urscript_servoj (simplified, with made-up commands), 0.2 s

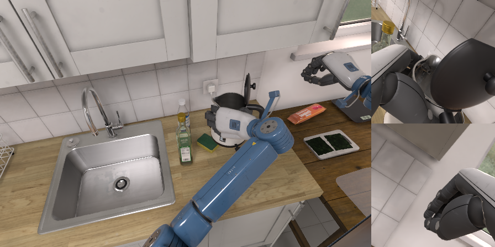R joints -46 65 32 131 -15 -35 86, 635 -558 307, 73 -10 -68, 66 -15 73, 0, tips 21 58 176, 30 74 178, 6 72 177, -18 74 173, -39 77 155. L joints 35 -1 -68 105 -29 -95 137, 686 -230 234, 67 -55 -50, -62 -79 4, 118, tips 15 0 178, 29 -137 178, 5 -142 178, -18 -143 172, -40 -136 151. Torso joints 545. Camera 178 194 805, 66 -28 -70, -46 -89 -7
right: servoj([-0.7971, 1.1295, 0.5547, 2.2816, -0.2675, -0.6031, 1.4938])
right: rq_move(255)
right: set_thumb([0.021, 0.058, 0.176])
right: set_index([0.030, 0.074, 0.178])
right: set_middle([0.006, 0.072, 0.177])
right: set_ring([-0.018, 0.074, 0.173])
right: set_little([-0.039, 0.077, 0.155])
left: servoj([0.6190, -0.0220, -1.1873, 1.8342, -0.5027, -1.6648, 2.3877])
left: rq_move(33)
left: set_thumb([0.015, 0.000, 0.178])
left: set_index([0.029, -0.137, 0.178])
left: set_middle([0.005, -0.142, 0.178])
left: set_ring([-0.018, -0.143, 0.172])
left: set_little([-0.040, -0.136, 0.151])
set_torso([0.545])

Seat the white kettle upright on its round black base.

right: servoj([-0.7950, 1.1259, 0.5499, 2.2811, -0.2733, -0.6007, 1.4950])
right: set_thumb([0.021, 0.059, 0.175])
right: set_index([0.029, 0.071, 0.177])
right: set_ring([-0.018, 0.075, 0.173])
right: set_little([-0.039, 0.078, 0.155])
left: servoj([0.7692, -0.0214, -1.2548, 1.7049, -0.3336, -1.5982, 2.4861])
left: rq_move(61)
left: set_thumb([0.021, -0.037, 0.179])
left: set_index([0.029, -0.118, 0.181])
left: set_middle([0.005, -0.128, 0.179])
left: set_ring([-0.017, -0.137, 0.173])
set_torso([0.547])
